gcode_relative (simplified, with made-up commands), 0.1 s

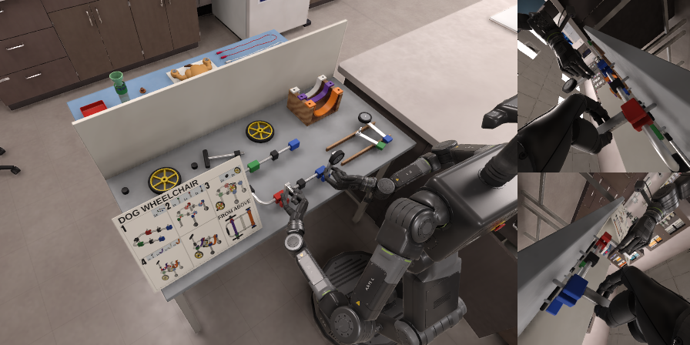R 408 128 103, 99 13 -1, -13 99 1, 15, tips 15 31 124, 25 60 126, 7 61 125, -10 43 56, -22 42 51. L 382 349 110, 99 10 -1, -10 99 0, 15, tips 15 -33 124, 23 -62 125, 6 -63 125, -10 -43 56, -22 -42 51. Base. Camera -160 791 1179, 51 -30 -81, -46 -89 3

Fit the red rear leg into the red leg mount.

T1 G91 G1 X1.1 Y1.1 Z-0.7 A0.0 B0.0 C0.0 S0.3
T2 G91 G1 X0.4 Y1.1 Z0.0 A0.0 B0.0 C0.0 S0.2
